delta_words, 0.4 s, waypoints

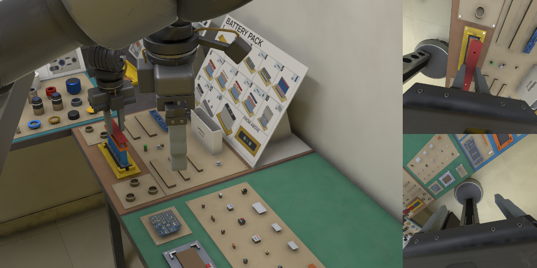R -41 410 616, 0 100 0, 10 0 -99, 110. L -238 767 1192, 0 100 0, 90 0 45, 21. Base. Camera 868, -1 55 83, 100 1 0

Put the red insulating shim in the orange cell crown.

R down 1 near 1 L left 1 down 10 tipaway 0 close 5 B500500500
